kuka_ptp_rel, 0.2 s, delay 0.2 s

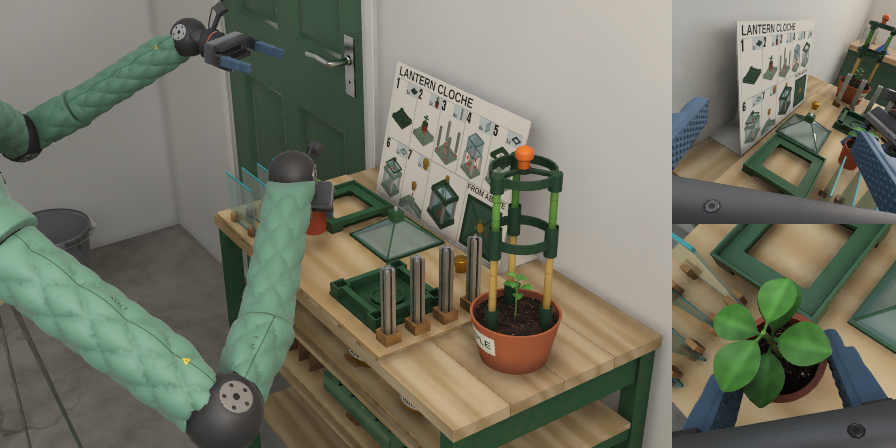R joints 46 35 -53 116 -122 66 3, 732 12 81, 34 61 -72, 88 -48 1, 57. L joints 15 53 1 118 -78 45 -31, 738 360 288, 62 -78 -12, -78 -62 3, 110. Torso joints 628. Base. Camera 253 -1645 970, 27 84 -47, 95 -32 -4

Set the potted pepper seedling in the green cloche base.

R: PTP_REL {A1 -1.39, A2 3.31, A3 2.33, A4 0.67, A5 -1.56, A6 -0.18, A7 3.58}
R: GRIP(54.5)
L: PTP_REL {A1 -0.02, A2 -0.02, A3 0.03, A4 -0.04, A5 0.05, A6 0.03, A7 -0.06}
